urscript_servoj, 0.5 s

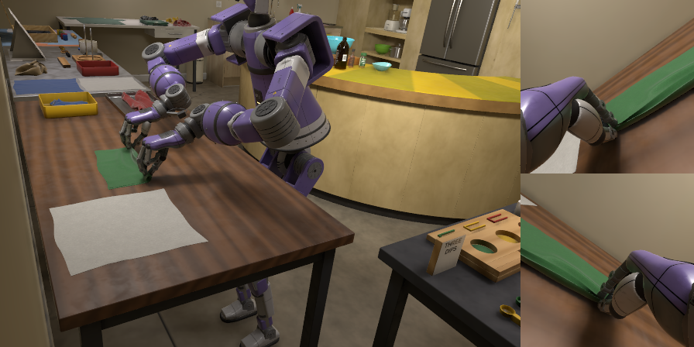R joints 86 42 -104 127 -2 -86 101, 461 -92 904, 35 -2 -94, 93 -3 35, 0, tips 16 38 124, 24 51 125, 7 52 125, -10 42 57. L joints 80 50 -97 128 -5 -77 95, 468 119 904, 36 -1 -93, -93 3 -36, 0, tips 15 -34 125, 24 -49 125, 7 -50 125, -10 -42 57. Torso joints 469. Base. Camera 757 1195 1409, -48 -77 -41, -87 49 8
servoj([1.5025, 0.7321, -1.8148, 2.2190, -0.0360, -1.5095, 1.7647]) # right
rq_move(255) # right
set_thumb([0.016, 0.038, 0.124]) # right
set_index([0.024, 0.051, 0.125]) # right
set_middle([0.007, 0.052, 0.125]) # right
set_ring([-0.010, 0.042, 0.057]) # right
servoj([1.4030, 0.8713, -1.6959, 2.2300, -0.0846, -1.3374, 1.6535]) # left
rq_move(255) # left
set_thumb([0.015, -0.034, 0.125]) # left
set_index([0.024, -0.049, 0.125]) # left
set_middle([0.007, -0.050, 0.125]) # left
set_ring([-0.010, -0.042, 0.057]) # left
set_torso([0.469])
set_base([0.000, 0.000, 0.0000])

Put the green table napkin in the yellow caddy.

servoj([1.4950, 0.7380, -1.8153, 2.2488, -0.0449, -1.5349, 1.7639]) # right
rq_move(171) # right
set_thumb([0.015, 0.024, 0.124]) # right
set_index([0.024, 0.069, 0.126]) # right
set_middle([0.007, 0.070, 0.125]) # right
set_ring([-0.010, 0.040, 0.066]) # right
servoj([1.3931, 0.8796, -1.6966, 2.2605, -0.0956, -1.3606, 1.6533]) # left
rq_move(167) # left
set_thumb([0.015, -0.023, 0.124]) # left
set_index([0.024, -0.071, 0.126]) # left
set_middle([0.006, -0.071, 0.125]) # left
set_ring([-0.010, -0.040, 0.066]) # left
